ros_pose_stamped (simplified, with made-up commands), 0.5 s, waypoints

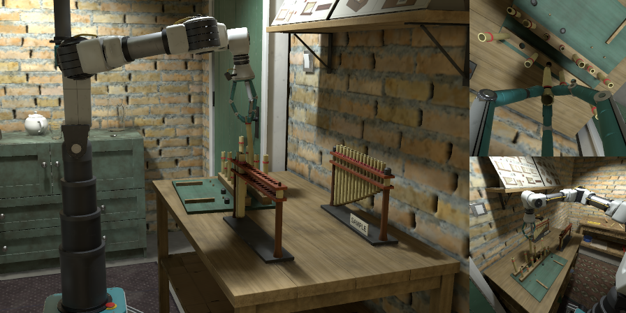R 614 -42 1084, 12 0 -99, -6 100 -1, 13, tips 0 -13 199, 10 6 199, -12 7 199. Base. Camera 65 -1854 1333, 26 94 -20, 96 -26 1
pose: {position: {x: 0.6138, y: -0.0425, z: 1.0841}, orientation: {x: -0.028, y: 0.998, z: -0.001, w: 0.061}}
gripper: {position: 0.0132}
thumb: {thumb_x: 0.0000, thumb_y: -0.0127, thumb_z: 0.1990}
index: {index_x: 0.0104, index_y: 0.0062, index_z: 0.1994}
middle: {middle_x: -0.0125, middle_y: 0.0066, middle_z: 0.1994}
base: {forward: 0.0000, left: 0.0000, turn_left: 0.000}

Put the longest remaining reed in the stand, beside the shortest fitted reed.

pose: {position: {x: 0.5979, y: -0.1003, z: 1.1641}, orientation: {x: -0.028, y: 0.997, z: -0.001, w: 0.071}}
gripper: {position: 0.0000}
thumb: {thumb_x: 0.0000, thumb_y: -0.0015, thumb_z: 0.1951}
index: {index_x: -0.0043, index_y: -0.0032, index_z: 0.1927}
middle: {middle_x: 0.0028, middle_y: -0.0013, middle_z: 0.1933}
base: {forward: 0.0000, left: -0.0009, turn_left: 0.000}
